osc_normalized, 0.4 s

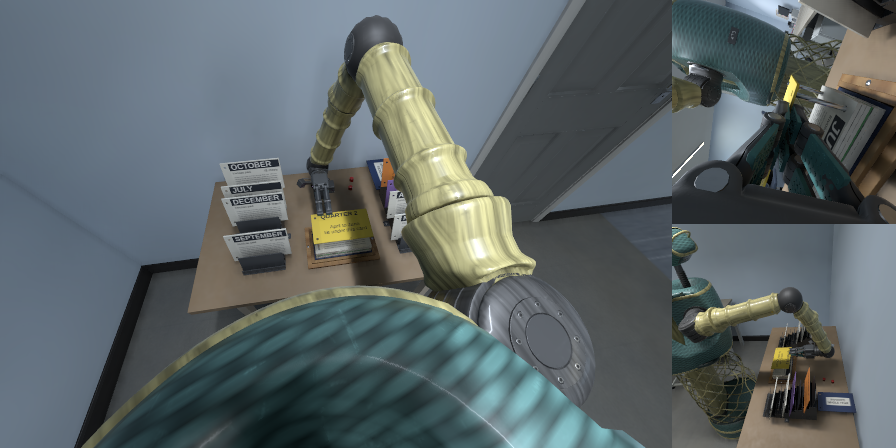R 561 -251 864, -93 37 -4, 4 -2 -100, 2. Base. Head -30 54. Camera 114 -37 1476, 51 -29 -81, -50 -87 0

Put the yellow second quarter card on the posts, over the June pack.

[0.003, 0.004, -0.229, -0.014, -0.031, 0.001, 1.00, 0.000, 0.000, 0.000, 0.000, 0.000]
